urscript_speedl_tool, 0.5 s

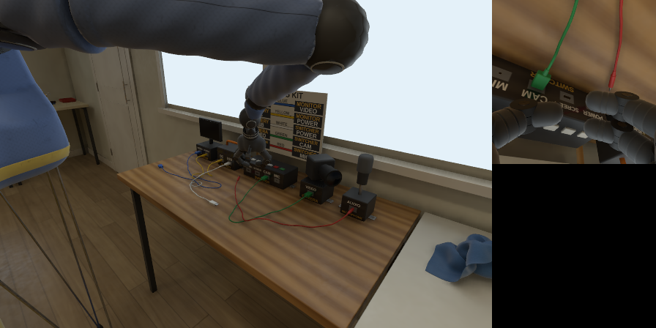R 26 434 1049, 5 87 49, -97 -8 25, 21, tips 0 -23 159, 15 21 160, -15 21 160. Base. Camera 540, 0 38 92, 100 1 0

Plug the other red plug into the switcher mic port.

speedl(in_tool([-0.045, 0.120, 0.076, 0.09, 0.71, -0.11]), a=5)
rq_move(219)
set_thumb([0.000, 0.000, 0.000])
set_index([0.000, 0.000, 0.000])
set_middle([0.000, 0.000, 0.000])
set_base([0.000, 0.000, 0.000])
